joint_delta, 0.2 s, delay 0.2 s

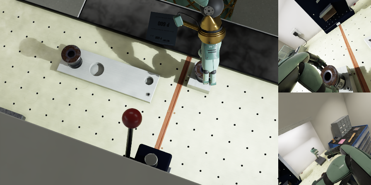R joints 159 18 77 114 83 45 -14, 338 113 440, 23 90 -36, 96 -28 -9, 81, tips 13 -10 103, 18 89 104, 3 90 105. L joints 104 5 -67 112 123 -38 -64, 287 500 83, 0 0 -100, -29 -96 0, 50, tips 13 -5 104, 18 -68 105, 3 -67 105. Torso joints 773. Camera 573 786 1182, -9 -27 -96, -91 42 -3

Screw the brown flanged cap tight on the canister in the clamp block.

R501502500502500500500500 L515508507474435526542479t502465493i499522496m500512497
